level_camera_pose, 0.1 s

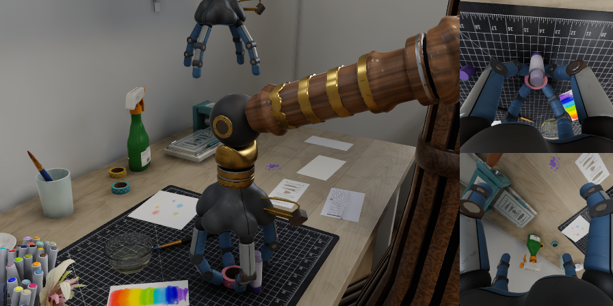R -24 214 1153, 0 100 0, -52 0 -85, 195, tips 0 -110 179, 109 0 179, 0 109 179, -109 0 179. L 11 479 611, 0 100 0, 29 0 -96, 39, tips 0 29 178, 30 0 178, 0 -30 178, -30 0 178. Camera 1251, 0 38 93, 100 -1 0
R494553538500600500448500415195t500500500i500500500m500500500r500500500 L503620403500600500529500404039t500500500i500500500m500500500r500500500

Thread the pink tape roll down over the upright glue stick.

L503617403500600500529500404024t500490495i485500493m500515493r515500493
